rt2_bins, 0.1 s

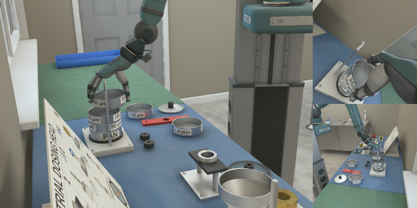R 218 -553 150, 2 -6 -100, 24 -97 6, 96, tips 15 -6 124, 22 108 122, 4 106 126. Base. Camera 1243 -325 494, -94 -8 -33, -7 100 -4

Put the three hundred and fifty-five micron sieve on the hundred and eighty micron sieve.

0 129 123 126 128 128 128 32 128 128 128 128 128 128 128 128 128 128 128 128
